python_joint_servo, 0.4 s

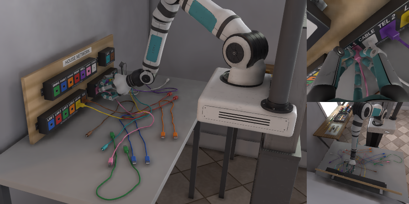R joints 28 57 106 147 50 10, 701 -219 66, 90 0 -44, -44 0 -90, 26, tips 0 -22 146, 20 -6 146, 12 17 146, -12 17 146, -20 -6 146. Torso joints 731. Base. Camera -9 1155 707, 29 -86 -41, -94 -33 3
arm.servo_j([0.483, 1.000, 1.858, 2.570, 0.868, 0.168])
arm.gripper.move(0.026)
arm.move_thumb(0.000, -0.022, 0.146)
arm.move_index(0.020, -0.006, 0.146)
arm.move_middle(0.012, 0.017, 0.146)
arm.move_ring(-0.012, 0.017, 0.146)
arm.move_little(-0.020, -0.006, 0.146)
torso.move(0.731)
base.move(0.000, 0.000, 0.000)

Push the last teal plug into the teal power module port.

arm.servo_j([0.496, 0.856, 1.962, 2.486, 0.707, 0.239])
arm.gripper.move(0.030)
arm.move_thumb(0.000, -0.024, 0.147)
arm.move_index(0.023, -0.007, 0.147)
arm.move_middle(0.014, 0.019, 0.147)
arm.move_ring(-0.014, 0.019, 0.146)
arm.move_little(-0.023, -0.007, 0.146)
base.move(-0.001, 0.000, -0.001)
